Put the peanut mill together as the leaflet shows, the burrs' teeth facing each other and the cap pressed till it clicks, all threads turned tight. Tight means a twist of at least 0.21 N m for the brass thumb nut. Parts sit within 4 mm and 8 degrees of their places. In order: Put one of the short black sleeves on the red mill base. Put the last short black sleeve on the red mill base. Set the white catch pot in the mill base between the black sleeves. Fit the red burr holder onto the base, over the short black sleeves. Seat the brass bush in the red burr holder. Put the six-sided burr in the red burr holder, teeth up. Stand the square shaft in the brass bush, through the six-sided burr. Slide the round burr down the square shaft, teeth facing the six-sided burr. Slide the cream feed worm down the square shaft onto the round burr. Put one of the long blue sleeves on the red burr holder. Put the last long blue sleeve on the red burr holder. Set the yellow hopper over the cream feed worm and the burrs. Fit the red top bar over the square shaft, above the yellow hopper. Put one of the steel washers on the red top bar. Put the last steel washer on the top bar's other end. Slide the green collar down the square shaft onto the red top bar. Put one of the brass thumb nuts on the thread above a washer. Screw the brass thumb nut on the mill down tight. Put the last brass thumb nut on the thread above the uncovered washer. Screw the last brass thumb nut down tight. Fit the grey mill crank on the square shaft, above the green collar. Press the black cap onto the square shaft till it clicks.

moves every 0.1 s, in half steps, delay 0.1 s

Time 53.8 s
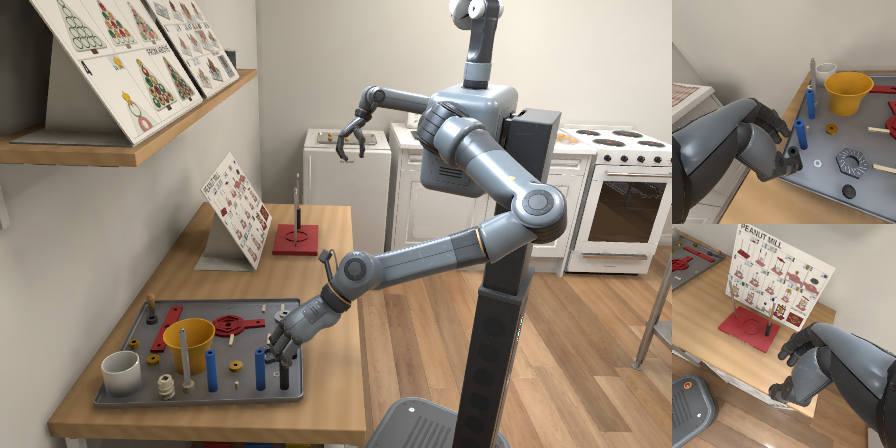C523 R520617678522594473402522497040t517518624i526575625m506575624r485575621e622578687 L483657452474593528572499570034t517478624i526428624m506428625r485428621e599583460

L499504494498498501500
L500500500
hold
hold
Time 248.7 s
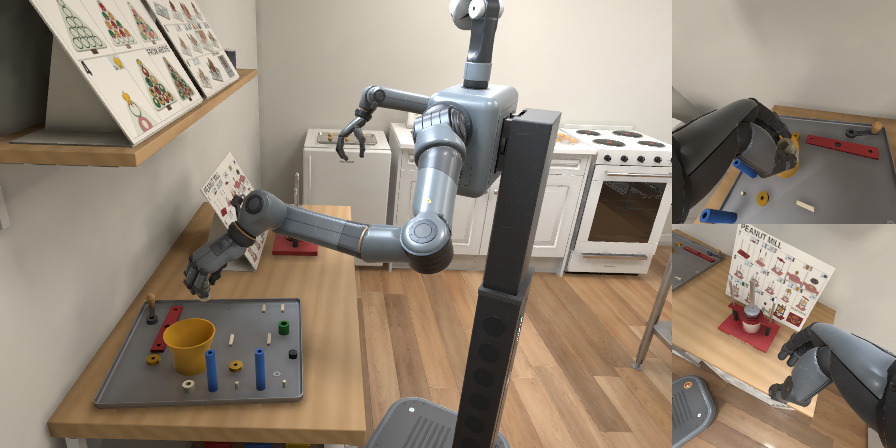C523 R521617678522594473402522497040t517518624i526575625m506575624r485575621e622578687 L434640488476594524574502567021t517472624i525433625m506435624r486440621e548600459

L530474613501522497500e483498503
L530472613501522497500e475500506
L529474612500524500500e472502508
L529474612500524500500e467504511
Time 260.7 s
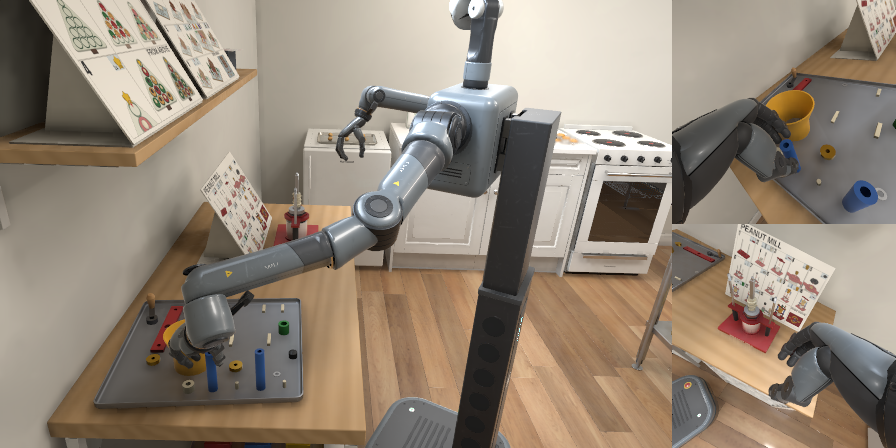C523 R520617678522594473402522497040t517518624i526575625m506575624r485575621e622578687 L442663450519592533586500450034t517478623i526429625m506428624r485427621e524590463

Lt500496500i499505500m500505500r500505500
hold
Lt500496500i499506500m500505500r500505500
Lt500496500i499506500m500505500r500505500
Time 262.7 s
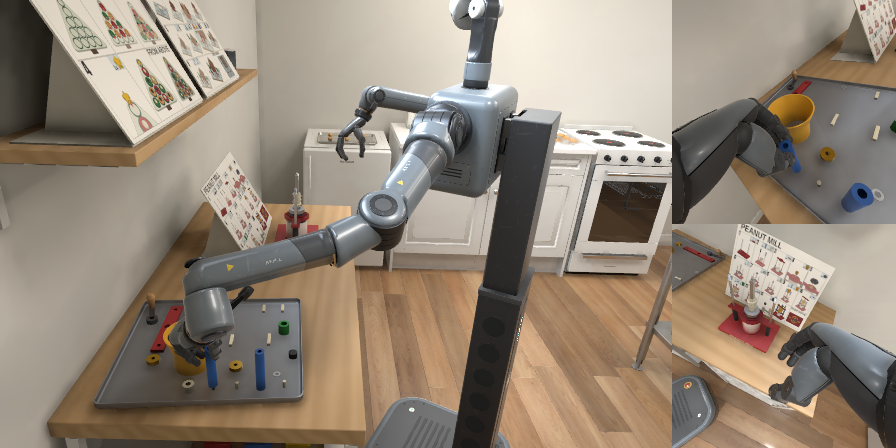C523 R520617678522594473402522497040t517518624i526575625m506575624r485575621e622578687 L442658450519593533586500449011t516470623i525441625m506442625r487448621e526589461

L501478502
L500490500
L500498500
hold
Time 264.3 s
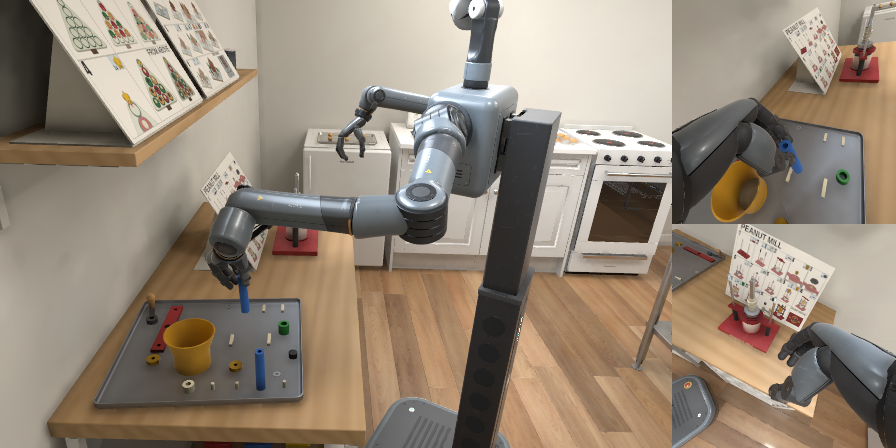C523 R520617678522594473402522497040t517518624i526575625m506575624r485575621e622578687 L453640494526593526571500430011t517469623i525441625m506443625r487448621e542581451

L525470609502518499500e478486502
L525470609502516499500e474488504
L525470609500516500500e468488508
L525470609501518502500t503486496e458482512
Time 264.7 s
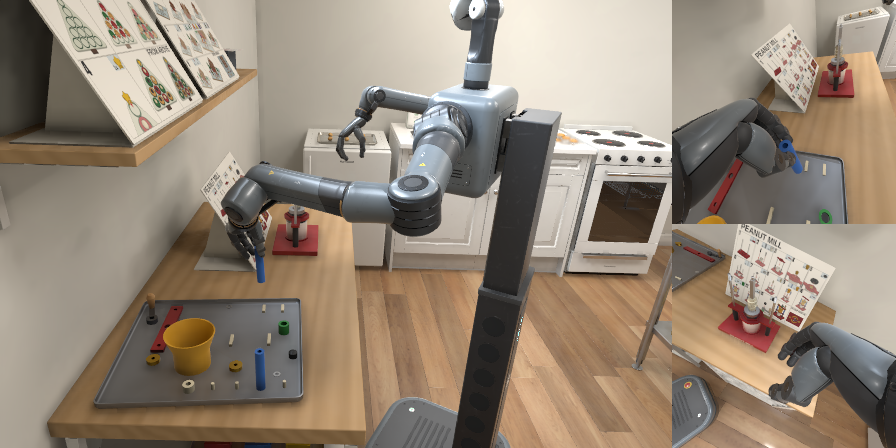C523 R521617678522594473402522497040t517518624i526575625m506575624r485575621e622578687 L459633519530593522561500421011t517469623i525441625m506443625r487448621e538577451

L526470611503518501500t503485496i499512496e453482515
L525470609503516501500e448492523
L525470609500516500500
L525470609500518500500
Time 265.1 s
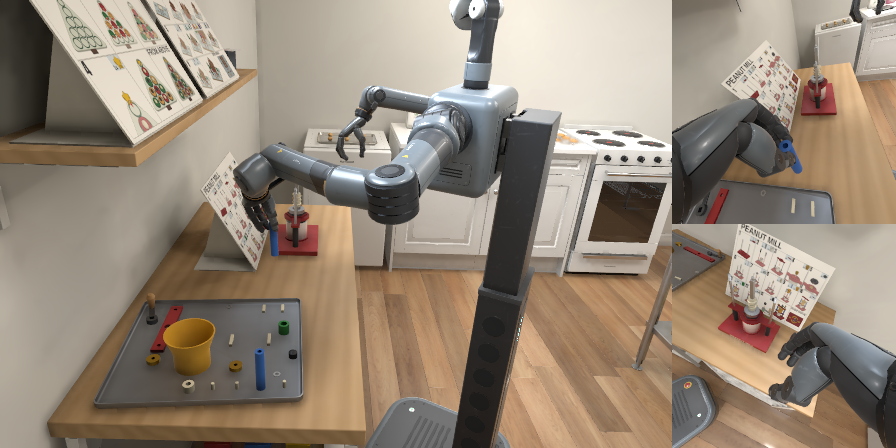C523 R521617678522594473402522497040t517518624i526575625m506575624r485575621e622578687 L464626543532593519550500413011t517469623i525441625m506443625r487448621e527573455

L525470609501518502500
L523468610503516501500
L522470608503516501500
L523470610501516502500
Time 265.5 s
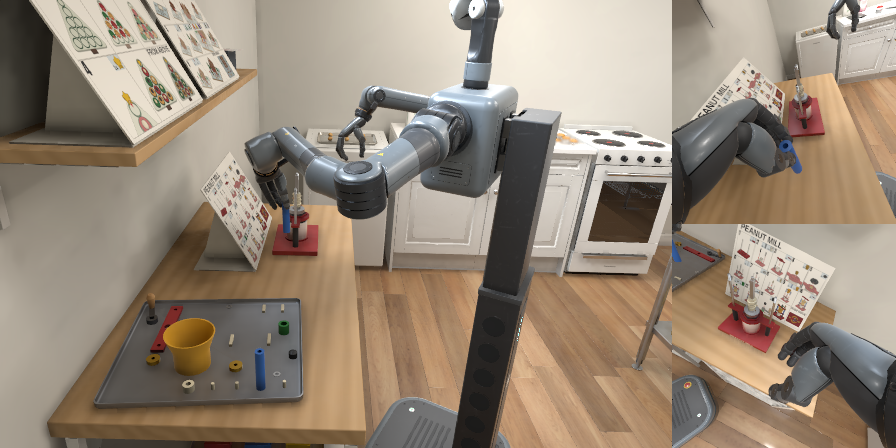C523 R520617678522594473402522497040t517518624i526575625m506575624r485575621e622578687 L470620567534593513538500407011t517470623i525441625m506443625r487448621e514576464

L526470611501516502500
L526470611502516499500
L526470611502518499500
L525470609501518502500
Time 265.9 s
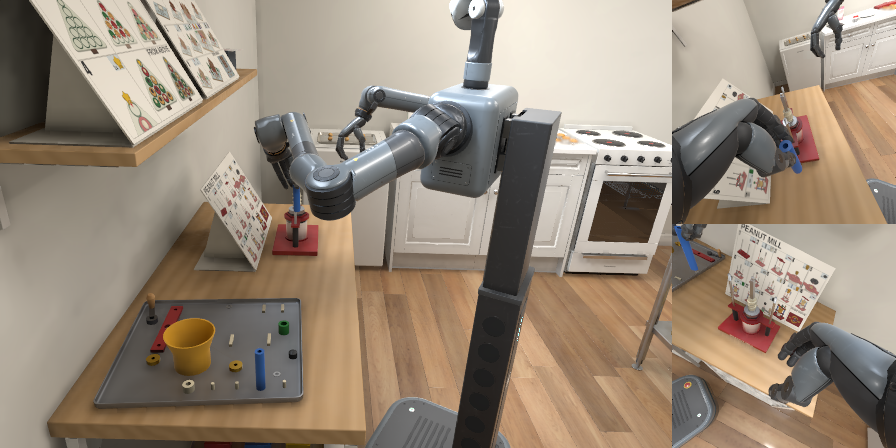C523 R520617678522594473402522497040t517518624i526575625m506575624r485575621e622578687 L476614591536593509525500403011t517470623i525441625m506443625r487448621e500583482

L525470609501516502500
L525468609501516502500
L525468609503516501500
L523470610503516501500
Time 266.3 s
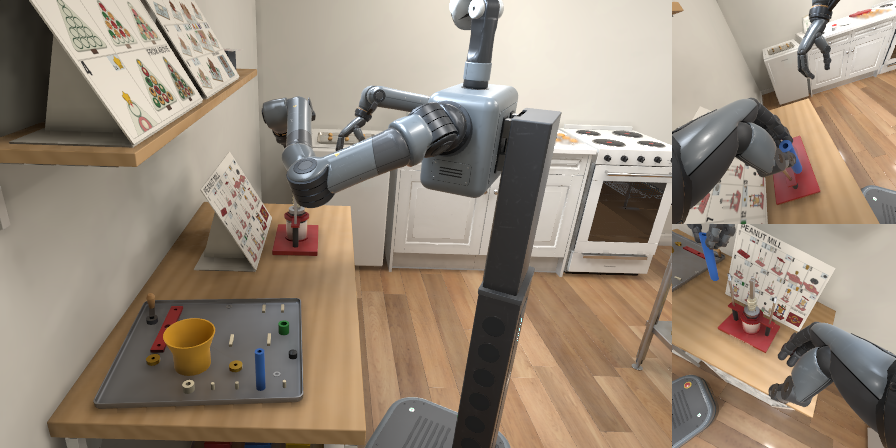C523 R520617678522594473402522497040t517518624i526575625m506575624r485575621e622578687 L481607615536593504511499401011t517470623i525441625m506443625r487448621e490585506

L512474608501516502500
L485480605501516502500
L458486599503516501500
L441496583502512499500
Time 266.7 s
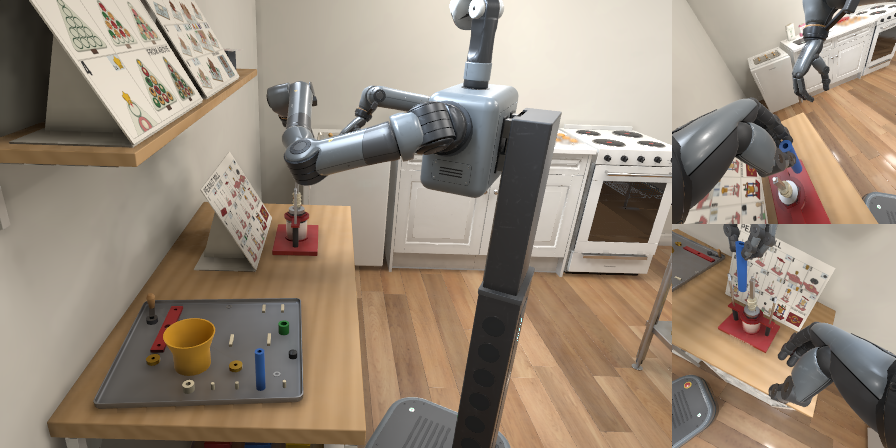C523 R521617678522594473402522497040t517518624i526575625m506575624r485575621e622578687 L483601639536593499498499400011t517470623i525441625m506443625r487448621e487580532

L438506564500508500500
L460520534501504502500
L485528509
L493520497
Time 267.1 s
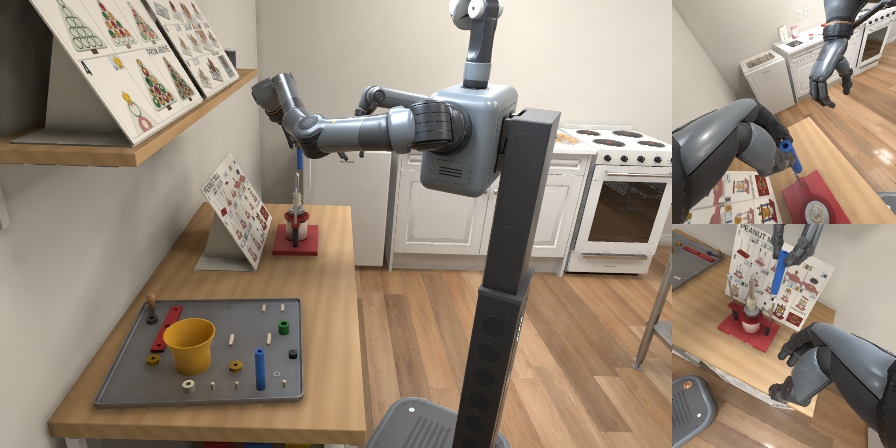C523 R520617679522594473402522497040t517518624i526575625m506575624r485575621e622578687 L473603654536593495490499400011t517470623i525441625m506443625r487448621e491572553

L497508495503500501500t503489498i499510497m500503499
hold
Li499510496
L498500501
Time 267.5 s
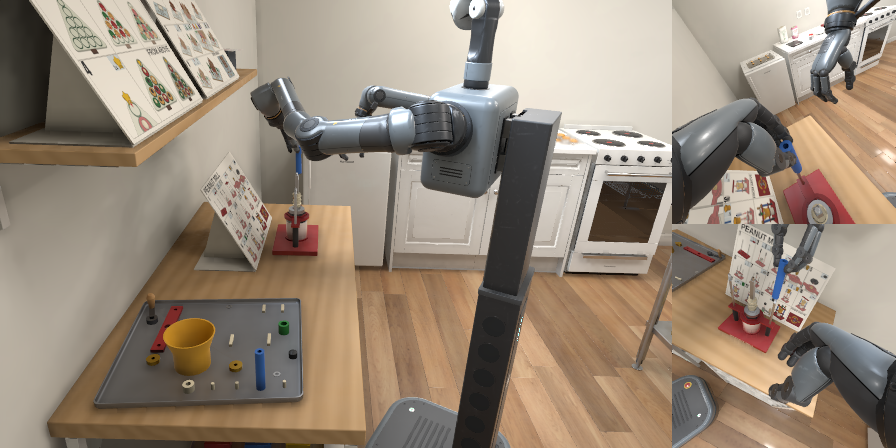C523 R521617678522594473402522497040t517518624i526575625m506575624r485575621e622578687 L472605654536593497490500400011t517470624i525441625m506443625r487448621e491573553

hold
L499500498501500502500
L499504498
L497508499501498502500
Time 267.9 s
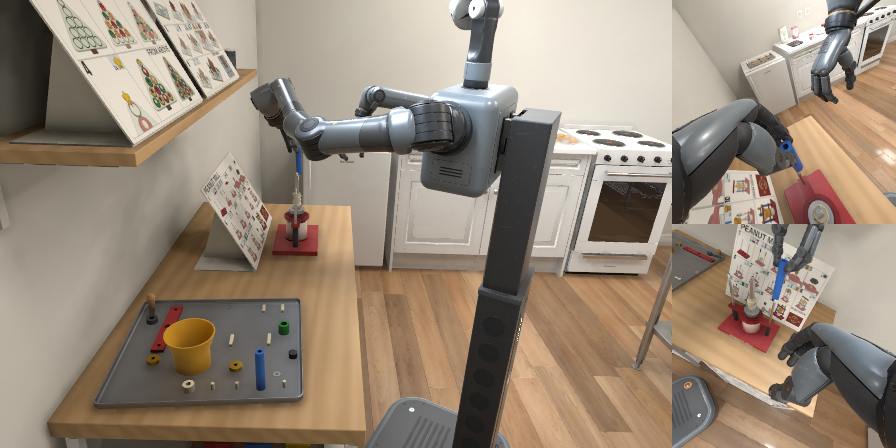C523 R521617678522594473402522497040t517518624i526575625m506575624r485575621e622578687 L472606654535593497490500400011t517471624i524442625m506443625r487448621e491573553

L498508501
L500500500t501487496
Lt501485496
hold
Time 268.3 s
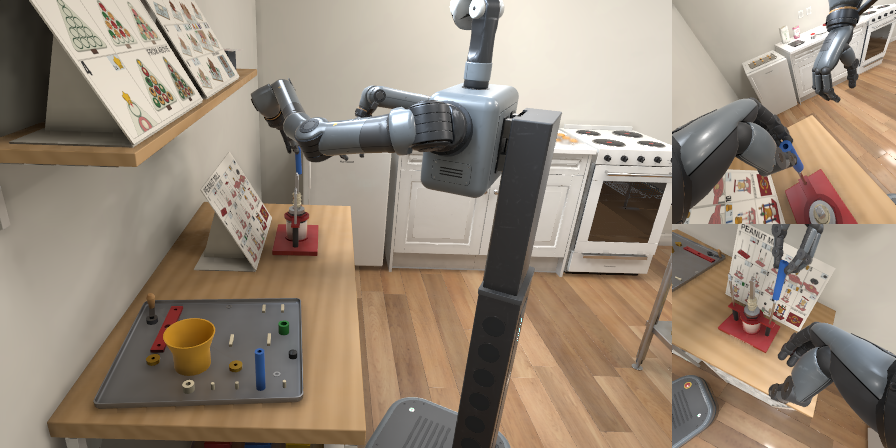C523 R521617678522594473402522497040t517518624i526575625m506575624r485575621e622578687 L472606654535594498491501400011t517471624i524442625m506443625r487448621e491574553

Lt502486496i499510496
hold
hold
Lt502487497
L500500500t502489497i499509497
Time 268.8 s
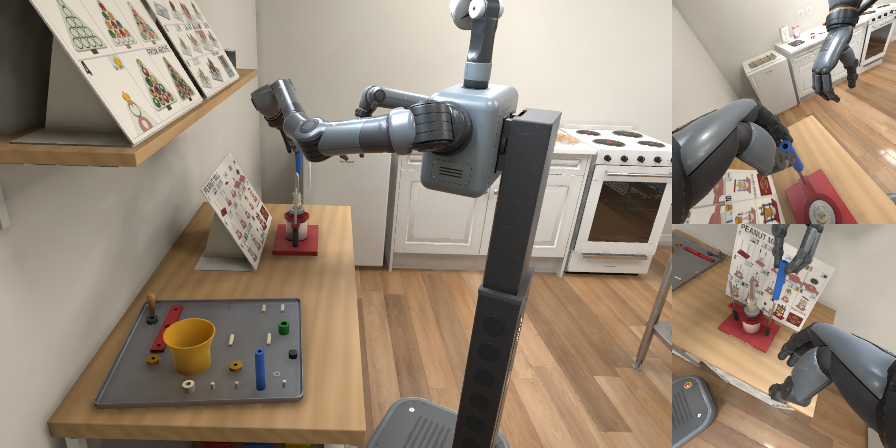C523 R521617678522594473402522497040t517518624i526575625m506575624r485575621e622578687 L472606654535594498491501400011t517470624i525442625m506443625r487448621e491574553

L500498500
L502496499500502504500
L503494498499502510500
L503498498499500510500
L502502499
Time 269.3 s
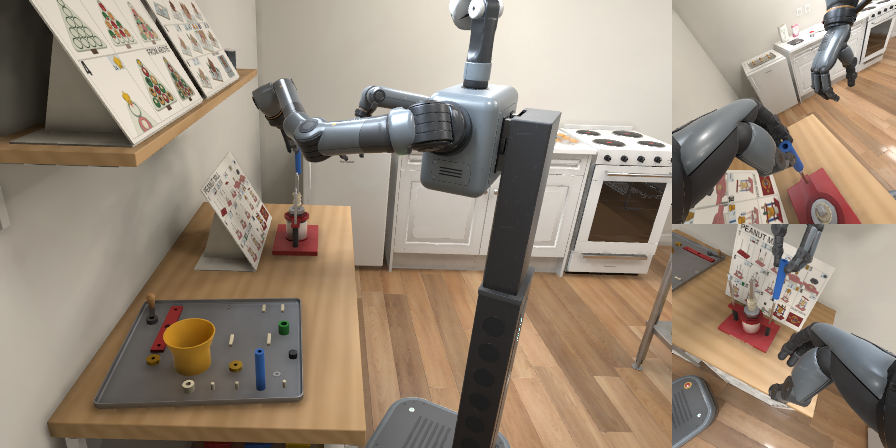C523 R520617678522594473402522497040t517518624i526575625m506575624r485575621e622578687 L472606654531595497490500400011t517470624i525441625m506443625r487448621e491574552

L500504500
L500504500
L500504500
L500504500
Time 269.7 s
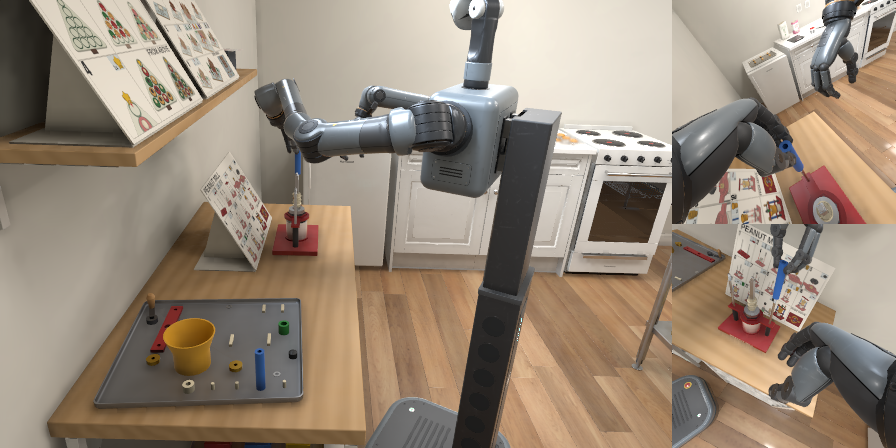C523 R521617678522594473402522497040t517518624i526575625m506575624r485575621e622578687 L472607654529596497490500400011t517470624i525441625m506443625r487448621e491574551

L500506500
L502508499
hold
L500502500
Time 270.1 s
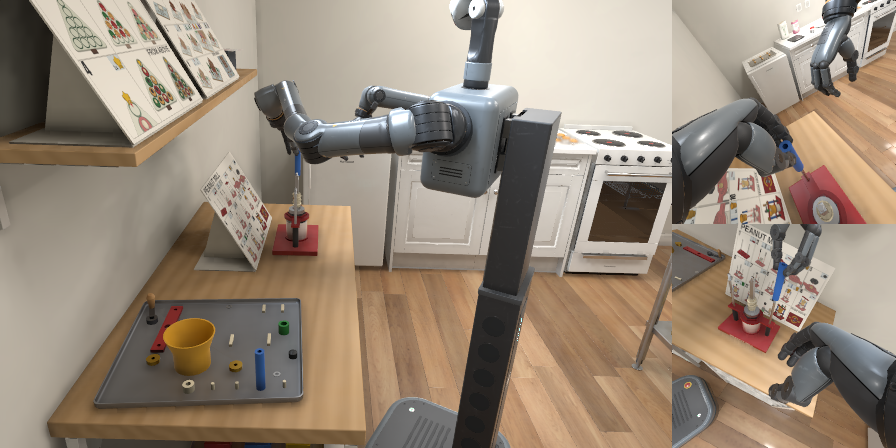C523 R521617678522594473402522497040t517518624i526575625m506575624r485575621e622578687 L472608654529596497490500400011t517470624i525441625m506443625r487448621e491575551

hold
hold
L500502500
L502514499
L502532499
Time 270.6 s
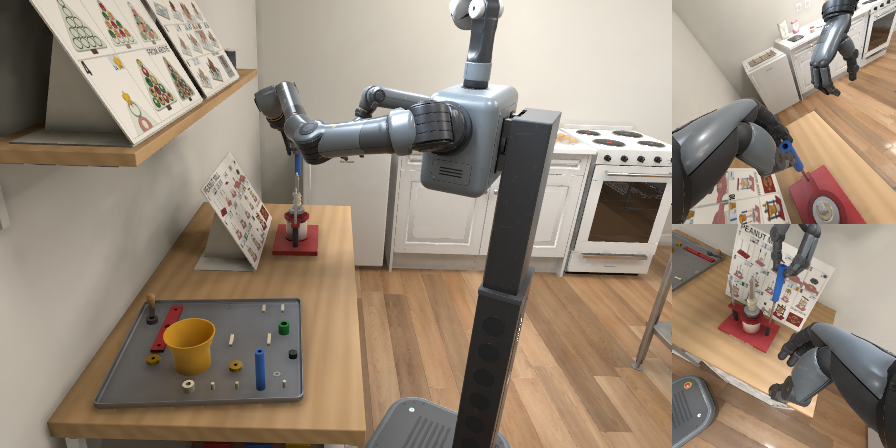C523 R521617678522594473402522497040t517518624i526575625m506575624r485575621e622578687 L472609654529596497490500400011t517470624i525441625m506443625r487448621e491576551

L500554500
L500568500
L500574500
L500572500
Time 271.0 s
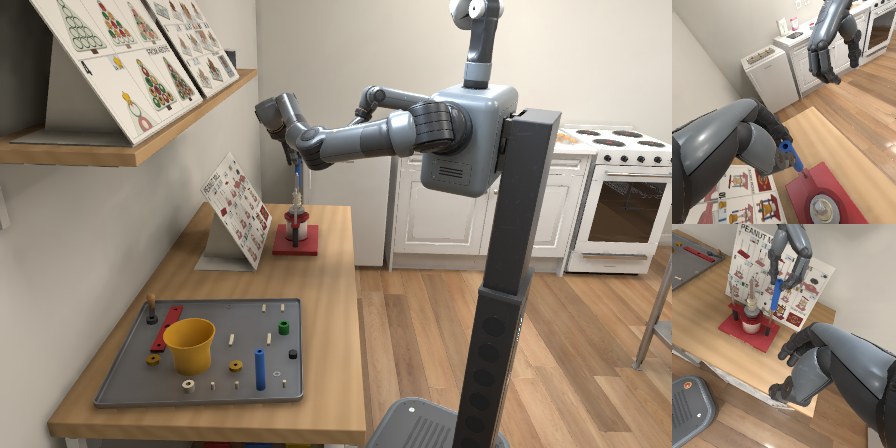C523 R521617678522594473402522497040t517518624i526575625m506575624r485575621e622578687 L472619654530595497490500400011t517470624i525441625m506443625r487448621e492580552

L499566498
L502554499
L502538499
L500524500
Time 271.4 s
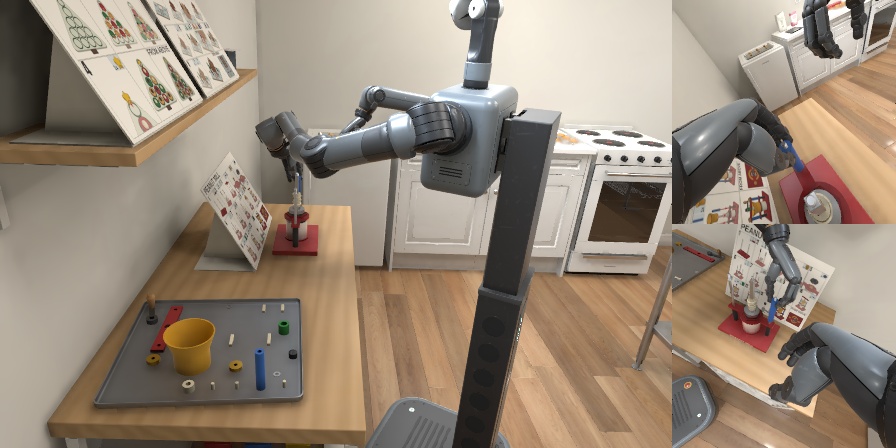C523 R520617678522594473402522497040t517518624i526575625m506575624r485575621e622578687 L472634654530595497490500400011t517470624i525441625m506443625r487448621e495585553

hold
hold
hold
hold
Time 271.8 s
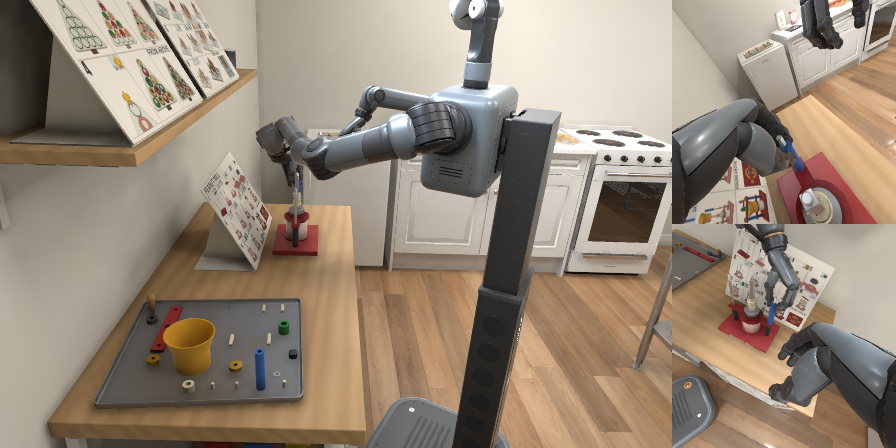C523 R521617678522594473402522497040t517518624i526575625m506575624r485575621e622578687 L472637654529596497490500400011t517470624i525441625m506443625r487448621e496586554

Lt501494499i500505499m500501500
Lt500499500i500501500m500501500
Lt500501500i500499500m500499500r500499500
Lt500502500i500498500m500498500r500498500
Lt500502500m500497500r500497500
Lt500503500i500497500m500496500r500496500
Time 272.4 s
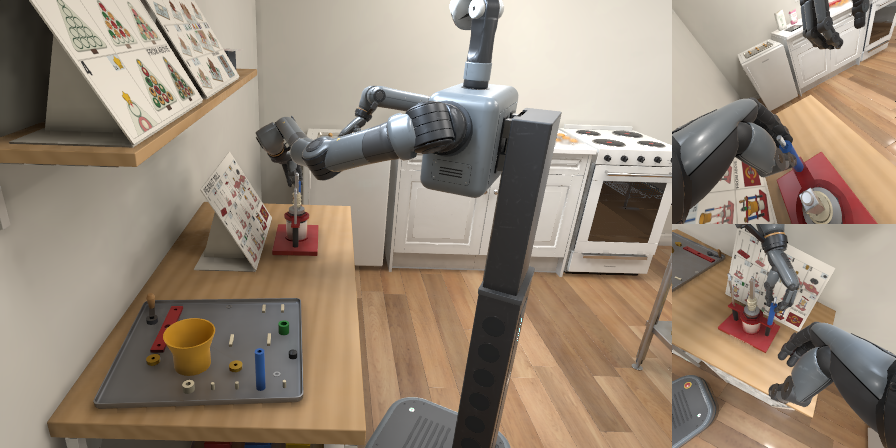C523 R521617678522594473402522497040t517518624i526575625m506575624r485575621e622578687 L472637654529596497490500400015t516472624i525440625m506442625r487447621e496586554

Lt500507499i501491499m500489499r499489500
Lt500507499i501489499m500488499r499485500
Lt501504500m500490500r499488500
Lr499490500
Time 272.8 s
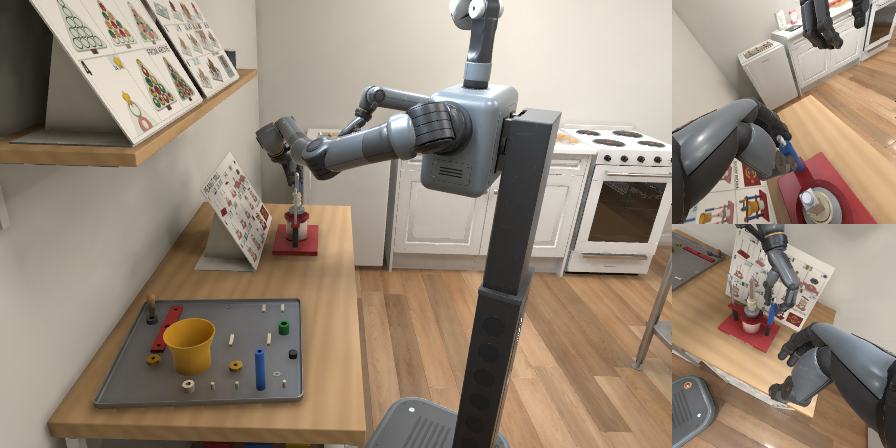C523 R521617678522594473402522497040t517518624i526575625m506575624r485575621e622578687 L472637654529596497490500400029t516478623i525432624m506433624r486437621e496586554

hold
hold
L500492500r500499500
L500478500
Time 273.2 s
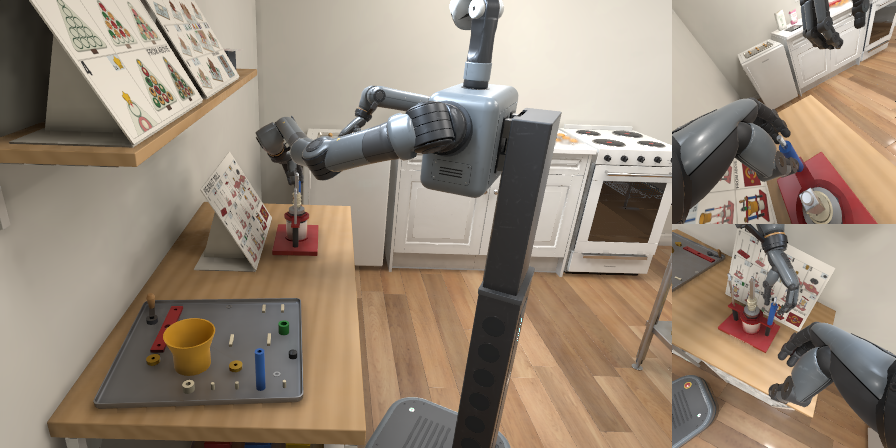C523 R521617678522594473402522497040t517518624i526575625m506575624r485575621e622578687 L472637654529596497490500400035t517479624i526428624m506428625r485428621e496586554

L500446500e485478491
L500408500
L499386487
L500390465499498498500
